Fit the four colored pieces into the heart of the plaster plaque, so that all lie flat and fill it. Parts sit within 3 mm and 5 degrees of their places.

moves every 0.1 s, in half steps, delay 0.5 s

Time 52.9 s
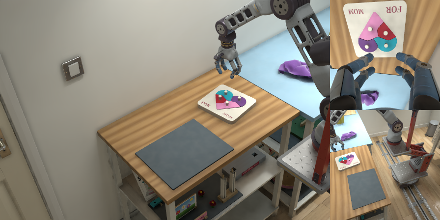C540 R554787656506600502429503570050t518467646i518533647m482533647r482467647e599671594

hold
hold
hold
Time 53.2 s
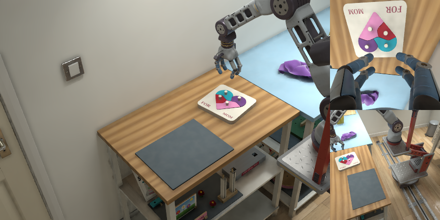C540 R554787656506600502429503570050t518467646i518533647m482533647r482467647e599671594

done
